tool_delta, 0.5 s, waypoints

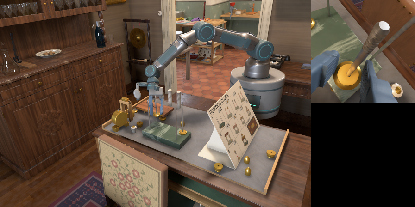R -55 664 1182, -4 75 -66, -100 -8 -3, 40. Base. Camera 796, -3 45 89, 100 6 0

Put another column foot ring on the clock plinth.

R461494544500500500490 B500500500
